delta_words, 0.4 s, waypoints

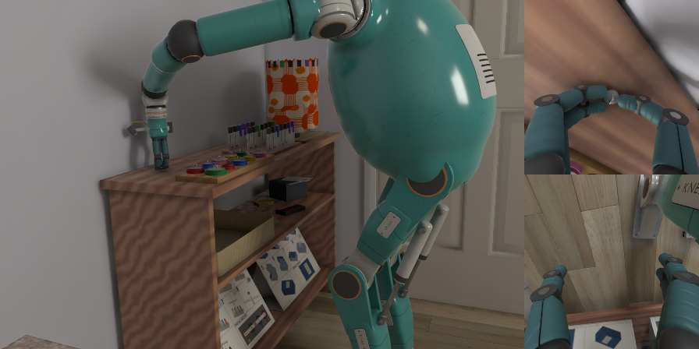R 376 730 1609, 0 100 -1, -51 -1 -86, 126, tips 0 -75 146, 12 74 147, -12 74 147. L -302 273 1445, 0 100 0, -29 0 96, 12, tips 0 16 129, 12 -14 131, -12 -13 131. Base. Camera 995, -1 20 98, 100 3 0

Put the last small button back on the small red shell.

R right 0i500500500m500500500 L right 25 up 29 near 14 close 12t500496497i500503498m500503498 B500500500
